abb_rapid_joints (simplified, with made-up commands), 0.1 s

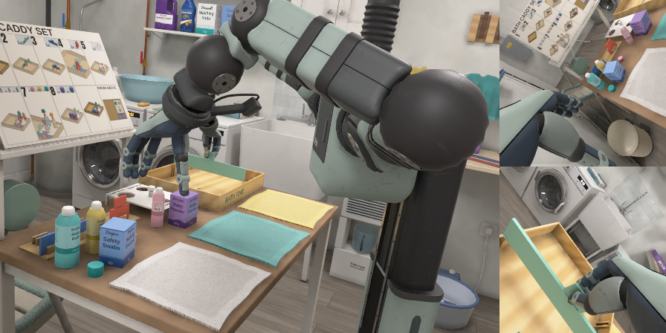R joints 127 29 -17 90 42 -15 59, 393 -589 121, 0 -3 -100, -33 -94 3, 0, tips 13 33 105, 18 45 106, 3 44 105, -10 42 102. L joints 142 79 65 125 68 -17 -76, 409 276 285, 0 0 -100, -76 64 0, 81, tips 13 10 103, 18 -89 104, 3 -89 105, -11 -90 102. Torso joints 753. Base. Camera 309 889 480, -4 -97 -25, -99 1 12
T_ROB_R: MoveAbsJ [127.3,29.5,-16.5,90.0,42.2,-15.0,58.6], v10, fine, tool0;
T_ROB_R: g_MoveTo 0.0;
T_ROB_R: Set_thumb [12.9,33.4,104.5];
T_ROB_R: Set_index [17.9,45.0,106.2];
T_ROB_R: Set_middle [3.0,44.1,105.4];
T_ROB_R: Set_ring [-10.0,42.3,102.2];
T_ROB_L: MoveAbsJ [142.4,79.1,64.8,125.4,68.3,-17.1,-75.8], v10, fine, tool0;
T_ROB_L: g_MoveTo 80.6;
T_ROB_L: Set_thumb [12.6,10.3,103.3];
T_ROB_L: Set_index [17.7,-89.0,104.3];
T_ROB_L: Set_middle [3.4,-89.5,105.3];
T_ROB_L: Set_ring [-10.6,-90.1,102.1];
Set_torso [752.8];
Set_base [0.0,0.0,0.0];

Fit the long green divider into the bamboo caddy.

T_ROB_R: MoveAbsJ [127.5,29.5,-16.6,91.2,41.6,-13.4,58.2], v50, fine, tool0;
T_ROB_R: Set_thumb [13.7,70.3,81.6];
T_ROB_R: Set_index [15.0,19.0,92.0];
T_ROB_R: Set_middle [4.4,36.5,101.3];
T_ROB_R: Set_ring [-9.2,36.5,99.5];
Set_base [0.1,-0.1,0.0];
